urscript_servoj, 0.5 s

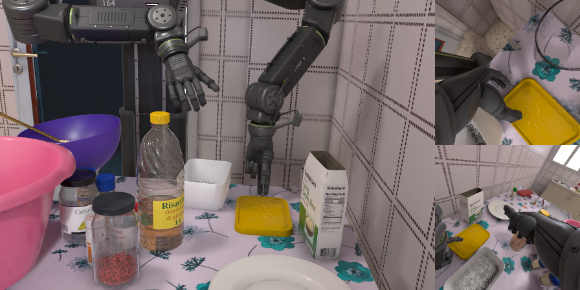R joints 62 -3 -93 96 -156 72 -81, 401 221 1009, -8 35 -93, 98 22 0, 0, tips 54 80 67, 19 68 88, 5 70 93, -11 66 88, -27 58 76. L joints 53 70 -107 104 54 -43 -131, 358 367 822, 64 -3 -76, 76 -3 64, 60, tips 13 -3 104, 20 -75 105, 5 -76 105, -8 -33 55, -18 -33 50. Torso joints 862. Camera 1246 327 1194, -95 -7 -30, -9 100 3
servoj([1.0840, -0.0470, -1.6260, 1.6713, -2.7222, 1.2556, -1.4076]) # right
rq_move(255) # right
set_thumb([0.054, 0.080, 0.067]) # right
set_index([0.019, 0.068, 0.088]) # right
set_middle([0.005, 0.070, 0.093]) # right
set_ring([-0.011, 0.066, 0.088]) # right
set_little([-0.027, 0.058, 0.076]) # right
servoj([0.9268, 1.2231, -1.8670, 1.8156, 0.9391, -0.7562, -2.2780]) # left
rq_move(66) # left
set_thumb([0.013, -0.003, 0.104]) # left
set_index([0.020, -0.075, 0.105]) # left
set_middle([0.005, -0.076, 0.105]) # left
set_ring([-0.008, -0.033, 0.055]) # left
set_little([-0.018, -0.033, 0.050]) # left
set_torso([0.862])

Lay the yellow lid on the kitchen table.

servoj([1.0841, -0.0465, -1.6257, 1.6708, -2.7217, 1.2547, -1.4082]) # right
set_thumb([0.054, 0.081, 0.067]) # right
set_little([-0.027, 0.057, 0.076]) # right
servoj([1.0133, 1.5616, -1.7703, 2.2446, 0.8216, -0.8659, -2.2187]) # left
rq_move(65) # left
set_index([0.020, -0.076, 0.105]) # left
set_ring([-0.009, -0.033, 0.055]) # left
